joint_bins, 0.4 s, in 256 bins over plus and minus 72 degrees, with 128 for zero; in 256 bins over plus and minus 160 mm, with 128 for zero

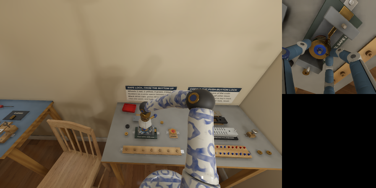R joints 16 53 47 105 -53 47 -128, 497 143 56, 0 -1 -100, -99 -11 0, 30, tips 0 -49 146, 7 6 146, -8 6 145. Torso joints 570. Base. Camera 25 154 805, 77 3 -64, 4 -100 0

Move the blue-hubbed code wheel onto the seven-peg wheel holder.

131 123 133 129 133 132 125 26 128 128 128 129 127 128 128 127 129 128 128 128 128
